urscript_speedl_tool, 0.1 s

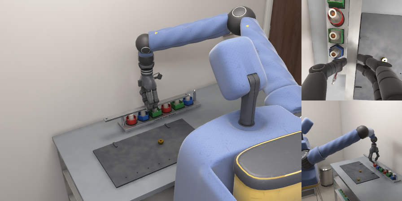R -59 884 1484, -1 100 -1, 48 0 -88, 22, tips 0 -24 176, 15 21 178, -15 21 178. Base. Camera 1822, -3 50 87, 100 6 0

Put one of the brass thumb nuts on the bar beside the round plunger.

speedl(in_tool([0.186, -0.127, -0.011, 0.00, 0.00, 0.00]), a=5)
rq_move(242)
set_thumb([0.000, 0.000, 0.000])
set_index([0.000, 0.000, 0.000])
set_middle([0.000, 0.000, 0.000])
set_base([0.000, 0.000, 0.00])
